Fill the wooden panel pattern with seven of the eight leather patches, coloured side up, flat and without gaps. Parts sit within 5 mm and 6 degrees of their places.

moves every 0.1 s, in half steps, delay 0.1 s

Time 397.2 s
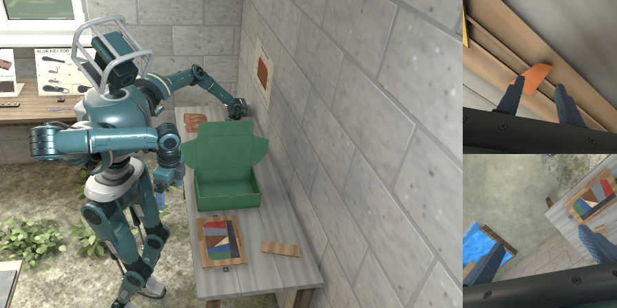C536 R468704479500600500533500594110e394647458 L525808713500600501563500423045e471706692

B485534517
B486532516
L500500500 B488529515
B490525513
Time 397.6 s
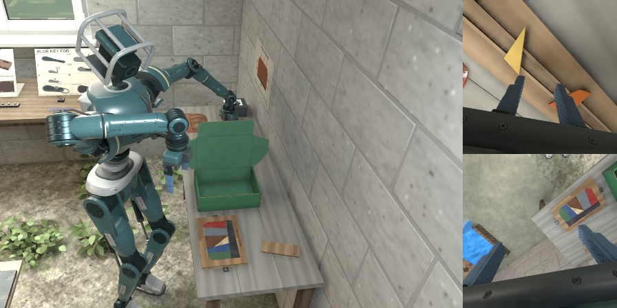C536 R471704498500600500528500596110e399647473 L517809734500600500567500426045e464706711

B492519510
B495511506
L500498497500500500500
hold
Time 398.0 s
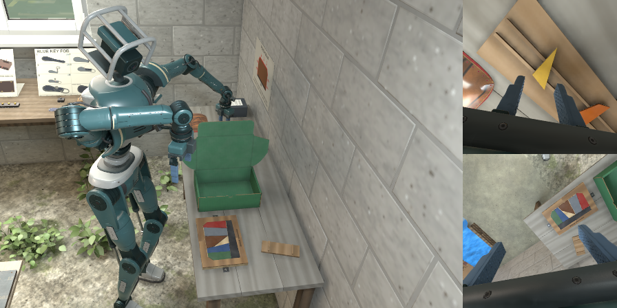C536 R473704508500600499526501597110e402647483 L512809745500600500569500428045e460706722

hold
hold
hold
hold
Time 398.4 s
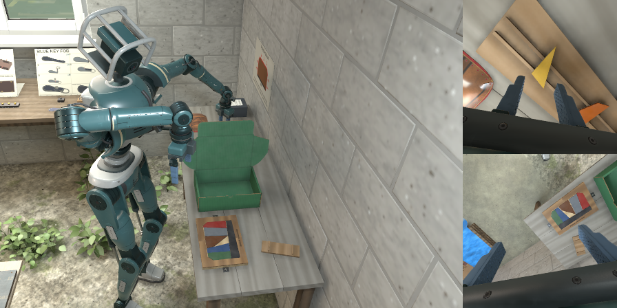C536 R473704507500600500526500597110e402647482 L513809744500600500569500428045e460706721

hold
L500518500
L498536499500502500500
L498540499
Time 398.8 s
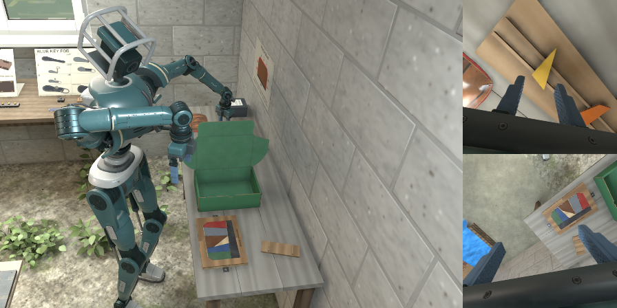C536 R473704507500600500526500597110e402647483 L513811744500600500569500428045e460707721

L498534499
L500526500
L500522500
L500514500
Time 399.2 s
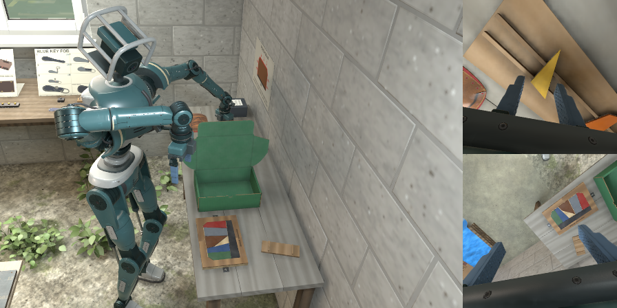C536 R473704507500600500526500597110e402647483 L512818744500600500568500427045e464711718

L500506500
hold
hold
L499500502500500500479
hold
